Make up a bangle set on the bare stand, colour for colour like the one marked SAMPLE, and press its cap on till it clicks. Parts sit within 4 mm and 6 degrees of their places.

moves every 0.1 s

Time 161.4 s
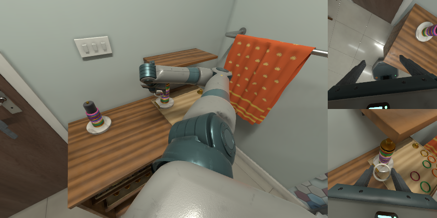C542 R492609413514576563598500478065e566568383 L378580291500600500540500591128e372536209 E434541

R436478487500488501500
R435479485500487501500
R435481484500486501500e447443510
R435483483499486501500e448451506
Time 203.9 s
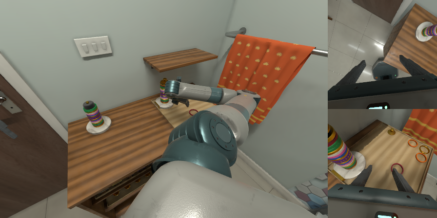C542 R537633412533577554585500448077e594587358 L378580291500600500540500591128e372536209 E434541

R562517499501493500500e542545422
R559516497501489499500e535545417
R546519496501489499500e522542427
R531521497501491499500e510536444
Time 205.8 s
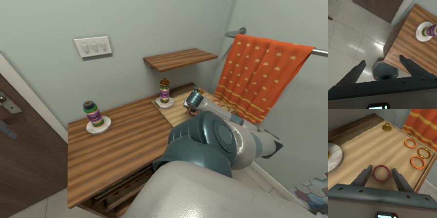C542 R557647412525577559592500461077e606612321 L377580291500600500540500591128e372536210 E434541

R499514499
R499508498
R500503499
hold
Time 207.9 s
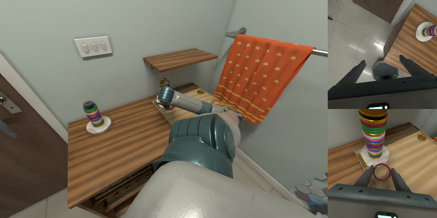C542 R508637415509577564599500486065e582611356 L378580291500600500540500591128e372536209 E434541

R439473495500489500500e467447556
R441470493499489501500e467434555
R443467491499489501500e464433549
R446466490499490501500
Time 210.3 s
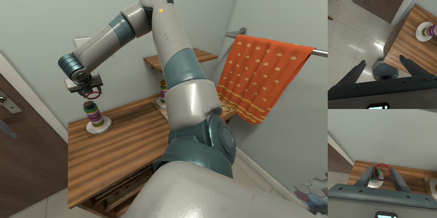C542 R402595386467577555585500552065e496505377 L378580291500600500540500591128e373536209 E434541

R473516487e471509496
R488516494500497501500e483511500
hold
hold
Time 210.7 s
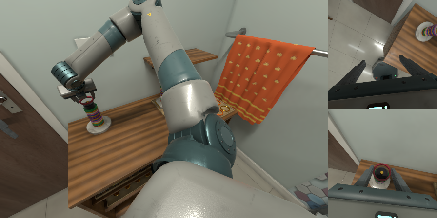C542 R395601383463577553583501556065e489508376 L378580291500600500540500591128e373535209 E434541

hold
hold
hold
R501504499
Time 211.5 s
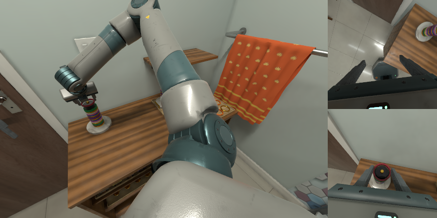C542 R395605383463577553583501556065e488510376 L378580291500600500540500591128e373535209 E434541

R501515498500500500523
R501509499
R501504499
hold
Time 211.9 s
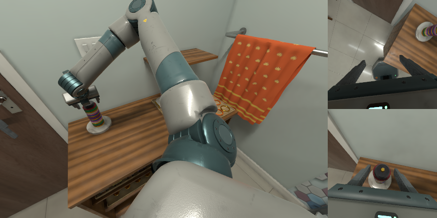C542 R395610383463577553583501556088e486512377 L378580291500600500540500591128e373535209 E434541

hold
hold
R503484496e503495499
R508470496e512487498
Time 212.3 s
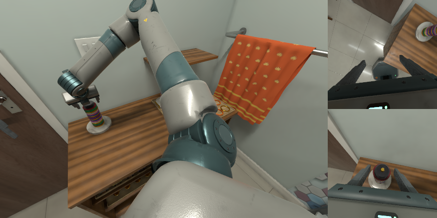C542 R396607383463577553583501556088e486512377 L378580291500600500540500591128e373536209 E434541

R524464503501503500500e527486502
R541469513500506500489
R555479523500508500500
R560485528500509500500
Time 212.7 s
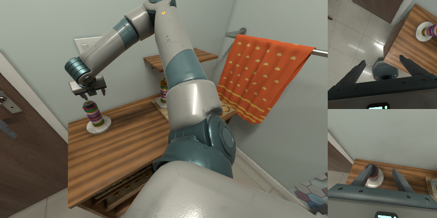C542 R410597388467577555586501551077e501507379 L378580291500600500540500591128e373535210 E434541

R562490529500509499500e557512515
R562492529500510499500e559517514
R563494528500510499500e559523512
R564496527501510499500e562530511
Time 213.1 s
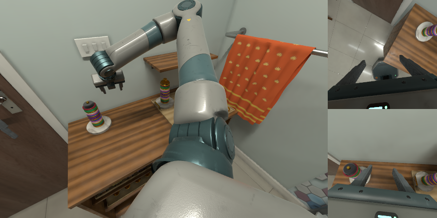C542 R432595398473577558591501541077e523513384 L378580291500600500540500591128e373536209 E434541

R565498526501510499500e563540510
R565500525501510499500e564549508
R558502521501509500500e555554505
R550504517500508499500e544559503
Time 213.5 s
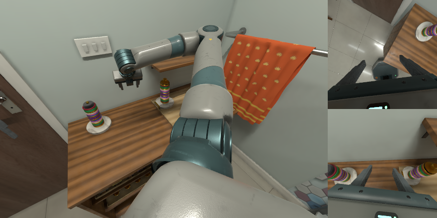C542 R453595407479577561595501531077e547531387 L378580291500600500540500591128e372536209 E434541

R544504514501507499500
R539504512501506499500
R537505510501505499500e518595496
R536506510500505499500e512580491
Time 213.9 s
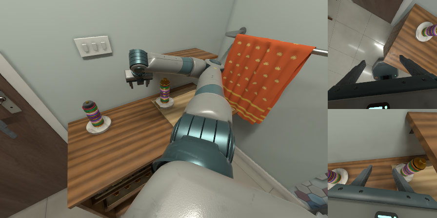C542 R466597411483577561597501526077e558563386 L378580291500600500540500591128e372535209 E434541

R540507510501506499500e515558486
R548508512501508499500e524550480
R558511514501509499500e534542474
R566515515501510499500e543535468
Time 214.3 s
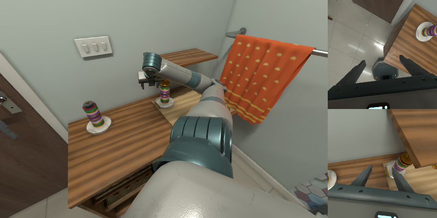C542 R483601415488577563598501518077e565585380 L378580291500600500540500591128e372536209 E434541

R569517515501510499500e548524465
R569518513501509499500e552516461
R568518512501509499500e548517459
R567519510501509499500
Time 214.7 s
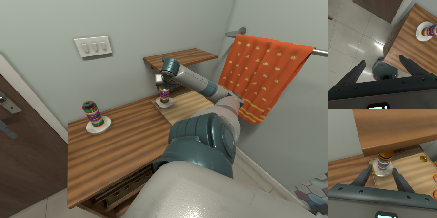C542 R507608420494577564600501508077e583594365 L378580291500600500540500591128e372536209 E434541

R567519509501509499500
R567520508500509499500
R567519507500509499500
R567519506500509499500
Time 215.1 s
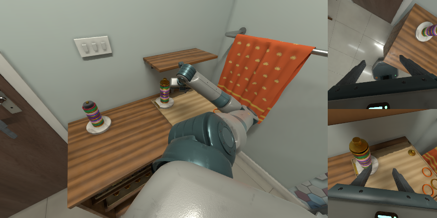C542 R530615423502577564600500497077e594603349 L378580291500600500540500591128e372536209 E434541

R567518505501508500500e520524453
R567518504501508500500e516524454
R567518502501508500500e513520456
R567518501501508499500e514513458
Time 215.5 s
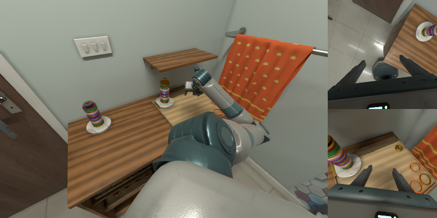C542 R554622425507577563599501488077e601611332 L377580291500600500540500591128e372536209 E434541

R567517500501508499500e513509461
R567516500500508499500e512506464
R567516499500509500500e511504466
R567516498500509500500e510503468
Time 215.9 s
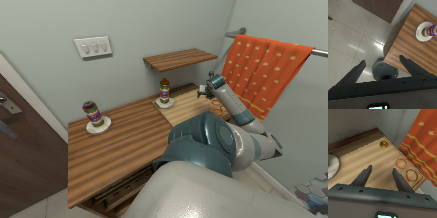C542 R578629425514577562597501478077e606614318 L377580291500600500540500591128e372536210 E434541

R567516496501508500500e509502470
R567515495501508499500e507502472
R568514495501508499500e506502476
R567515495501508499500e504501480
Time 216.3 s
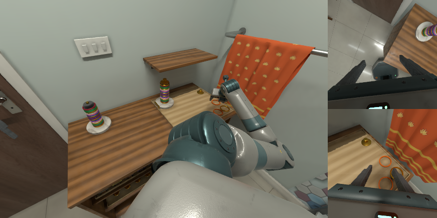C542 R601635424520577561595500468077e609614308 L377580291500600500540500591128e372536210 E434541

R564516495500508499500e504501483
R551519496500506500500e501503487
R535522497500504500500
R518517498
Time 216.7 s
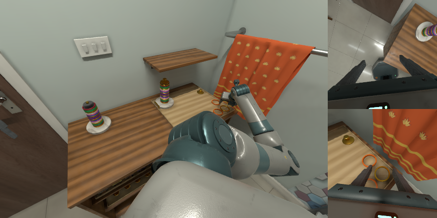C542 R618642423524577559593501462077e609615303 L377580291500600500540500591128e372536210 E434541

R507508499501501499500
hold
hold
hold
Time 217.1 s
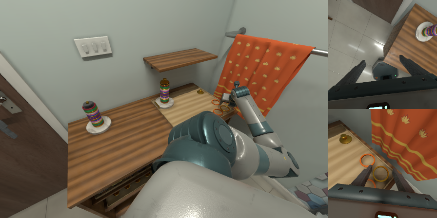C542 R619643423525577559592500462077e609616302 L377580291500600500540500591128e372536210 E434541

R499507499
R498514499
R499517499
R499514499
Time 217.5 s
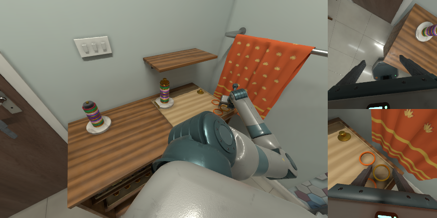C542 R619648423525577559592500462077e608618301 L377580291500600500540500591128e372536210 E434541

R500509499
hold
hold
R500499499500500500484
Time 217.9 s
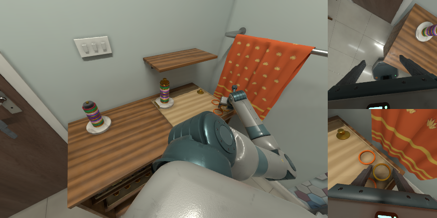C542 R619650423525577559592500462074e607619301 L377580291500600500540500591128e372536210 E434541

hold
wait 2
R500496499500500500495
R497484499500499500500e502496504
R491473499500497500500e505491505
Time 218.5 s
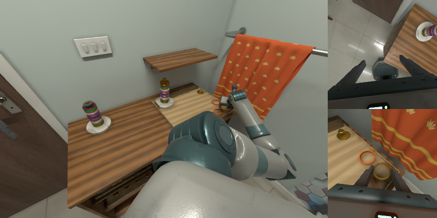C542 R618648423525577559592500462065e607618301 L377580291500600500540500591128e372536210 E434541

R473476499500490500500e505491502
R454486498500483500500e504495498
R440495497500478501500e501499497
R434498496500477501500e501500498
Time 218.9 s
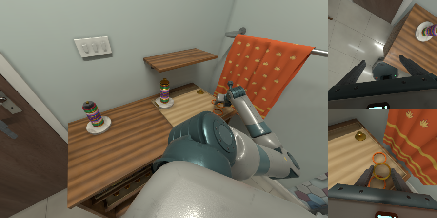C542 R605642423515577563598499478065e609616301 L377580291500600500540500591128e372536210 E434541

R431496496500477501500e500499503
R430495496500478501500e500498507
R429492496500479501500e499498512
R430490495500481501500e498498516
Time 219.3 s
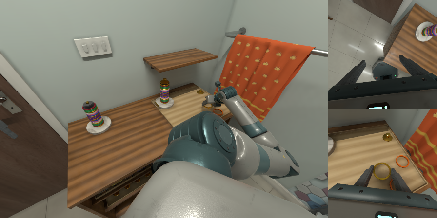C542 R580641422497577564600500505065e609616302 L377580291500600500540500591128e372536210 E434541

R430488494500483501500e497498521
R431486494500484500500e496497525
R432485493500485500500e494497530
R433483494500487500500e492496534
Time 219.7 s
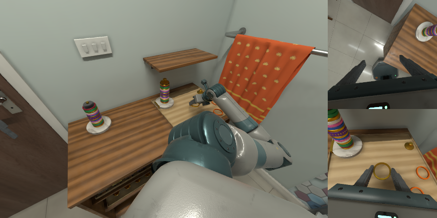C542 R555637420485577562597499524065e608615311 L377580291500600500540500591128e372536210 E434541

R433481494500488501500e490496538
R434480493500490501500e487494542
R435479493500491501500e484493545
R435478493500491500500e482491548
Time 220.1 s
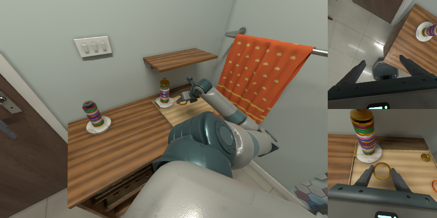C542 R531630418477577560593500537065e604613325 L377580291500600500540500591128e372536210 E434541

R435477493500492500500e479488551
R436476492500492500500e476485553
R436476492500493501500
R436476491499493501500
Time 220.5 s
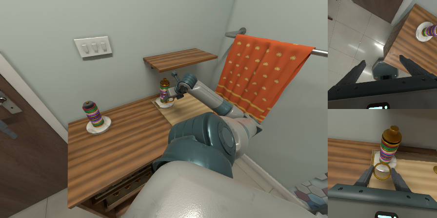C542 R508623416471576558589500545065e596608343 L377580291500600500540500591128e372536209 E434541

R436477490499493501500
R436478489500492500500
R436478488500492500500
R436479487500492500500
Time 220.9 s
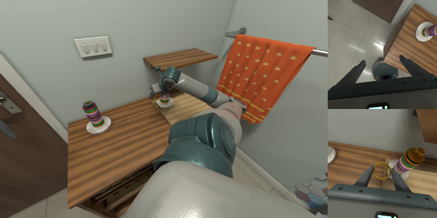C542 R485615413466577554585500553065e584597363 L378580291500600500540500591128e372536209 E434541

R436479485500493501500
R436480483500493501500
R437480482500493501500
R437481481500492501500
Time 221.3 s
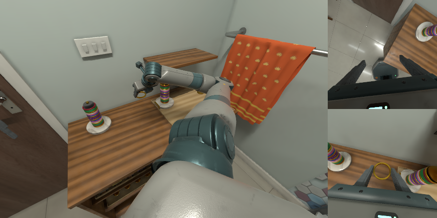C542 R462609408462577552580500560065e569578379 L378580291500600500540500591128e372536209 E434541

R437483479500492501500
R437483478500492501500
R437484477499493501500
R437485475499492500500e435424508
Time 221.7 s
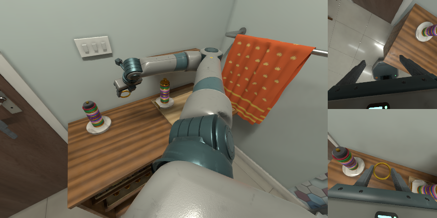C542 R439603401458576549575500566065e550547389 L378580291500600500540500591128e372536209 E434541

R437486473499492500500e432437502
R437487472500492501500e433450498
R437487471500493501500e433456494
R437487470500493501500e434464491
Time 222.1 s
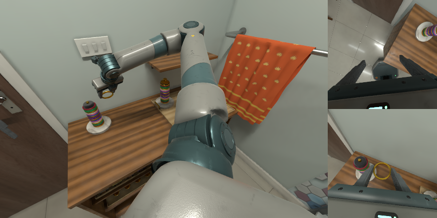C542 R417599393454577545569499572065e526526388 L378580291500600500540500591128e373536209 E434541

R439490471499493501500
R444495473499493501500
R459505480
R476513487500496501500
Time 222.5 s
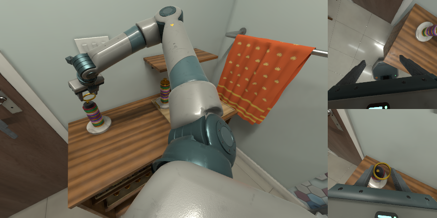C542 R398598384451577541564500577065e506517384 L378580291500600500540500591128e373536209 E434541

R490512494
hold
R500501498
hold
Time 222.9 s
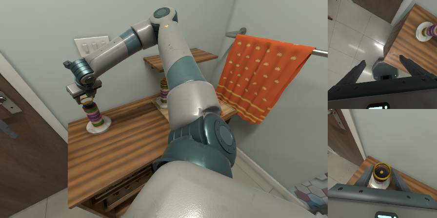C542 R395601383449577540562500578065e503518384 L378580291500600500540500591128e373536209 E434541

hold
R501500498
R502502498
R503503497
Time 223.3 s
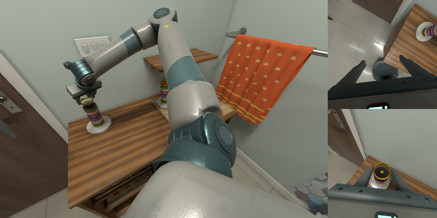C542 R395601383449577540562500578065e503518384 L378580291500600500540500591128e373536209 E434541

R503504497
R502507497
R501511498
R500512498
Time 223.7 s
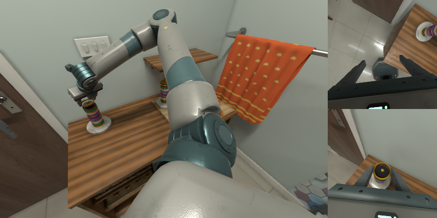C542 R395604382449577540562500578065e502519385 L378580291500600500540500591128e373536209 E434541

R500512499500500500523
R501508499
hold
hold
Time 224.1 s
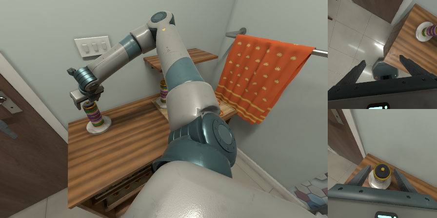C542 R395608382450577540562500578088e501521385 L378580291500600500540500591128e373536209 E434541

hold
hold
R508487493
R518476490
R535472496500502500500
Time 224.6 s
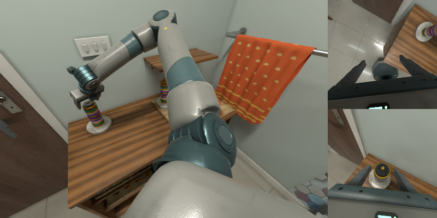C542 R398605381449577540562500578088e504519385 L378580291500600500540500591128e373536209 E434541

R549477507500504500460
R558485519500506500460
R561491526500507500469
R561495529500507499500e566536508
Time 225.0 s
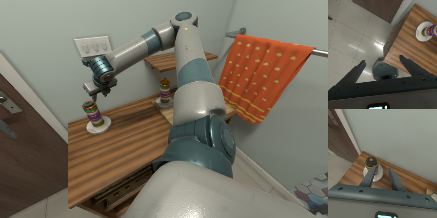C542 R416598386451576542566501575048e525522387 L378580291500600500540500591128e373536209 E434541

R562497529500507499500
R563499528501507499500
R563501527501508500500
R562503525500508500500
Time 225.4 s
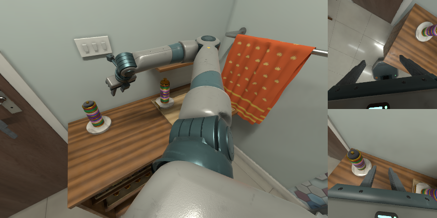C542 R438597396455576546572501569046e550543388 L378580291500600500540500591128e372536209 E434541

R561505524500508499500e547597486
R562507524500507499500e538595478
R563510523501508499500e534587471
R566513523501508499500
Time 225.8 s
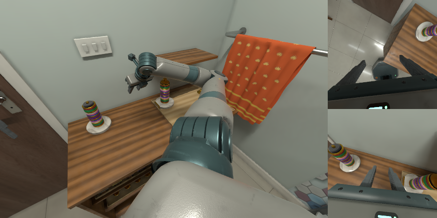C542 R459600404459576549578501563046e566579381 L378580291500600500540500591128e372536209 E434541

R566514522501509499500
R567517521500509499500
R566519519500509499500
R565521518501508499500
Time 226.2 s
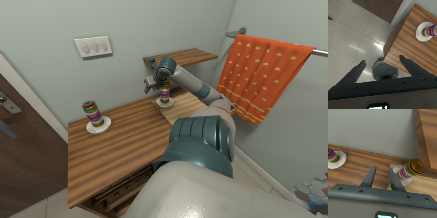C542 R482606412463577553583502556046e576602366 L378580291500600500540500591128e372536209 E434541

R565522517501508499500
R564525515500508499500e532524455
R564526514500508499500e537513454
R563527514501508499500e534510454
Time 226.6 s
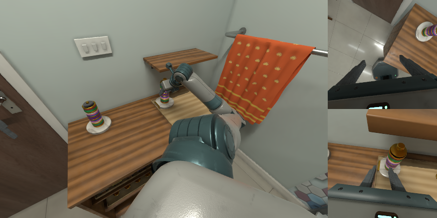C542 R504615418468577556588501548046e588612349 L378580291500600500540500591128e372536209 E434541

R563527514501508499500e527513455
R562527515501509499500e519515458
R561527517500509499500e515514462
R560525520500510499500e511511469
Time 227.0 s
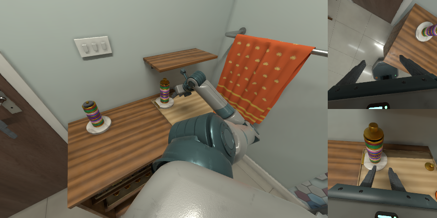C542 R526625423475577559592501539046e596617334 L377580291500600500540500591128e372536209 E434541

R560524523500510500500e508508475
R559521528501511500500e505506483
R558519532501512500500e502503491
R556516536501513499500e499501501
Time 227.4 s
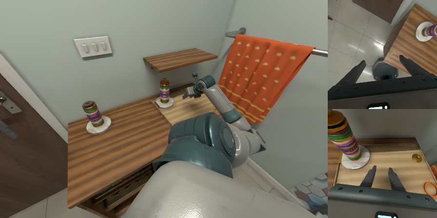C542 R547633433482577561596501527046e598619327 L377580291500600500540500591128e372536210 E434541

R553514539500513499500e502491509
R550511544501514499500e505481517
R548508548501515500500
R545504551501515500500
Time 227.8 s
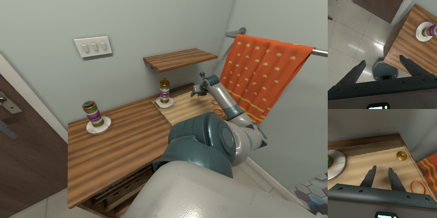C542 R565639448493577563599501511046e599615331 L377580291500600500540500591128e372536209 E434541

R542501554501515500500
R538499556501516499500e481484543
R534497557501516499500e476483547
R529500551501514499500
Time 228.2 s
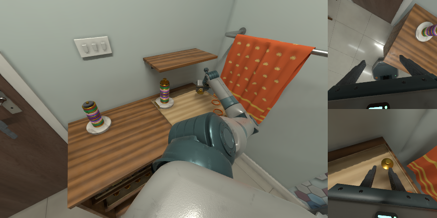C542 R580640468504577563600501492046e594609345 L377580291500600500540500591128e372536209 E434541

R523503541501512499500
R515504525501508499500
R506500512
hold
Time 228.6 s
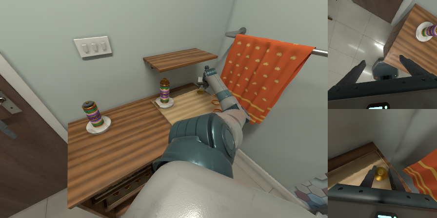C542 R586642479512577563598500482046e589605353 L377580291500600500540500591128e372536209 E434541

R500497500
hold
hold
hold
R498500499
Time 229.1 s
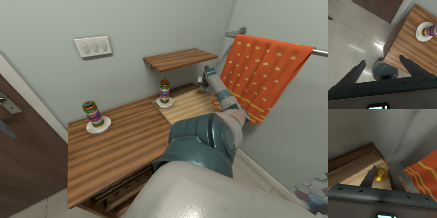C542 R586641479512577563598500481046e589605354 L377580291500600500540500591128e372536209 E434541

R497503500
R497508500
R498512500
R499513499
